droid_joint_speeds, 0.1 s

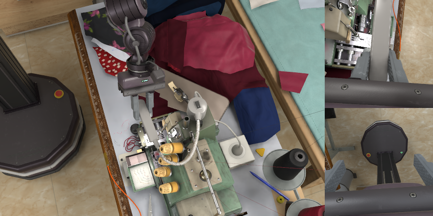R joints 161 10 -107 110 -55 64 -160, 305 38 421, 0 0 -100, 0 -100 0, 110. L joints 4 122 -39 106 -13 21 123, 468 506 191, 54 -17 -82, 5 -97 24, 26. Torso joints 696. Camera 836 445 1006, -41 13 -90, 31 95 0

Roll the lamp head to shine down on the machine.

[0.03, 0.00, -0.01, -0.03, -0.01, 0.05, -0.03, 0.00, -0.34, 0.37, 0.28, 0.33, -0.08, -0.68, 0.00, 1.00, -0.016]
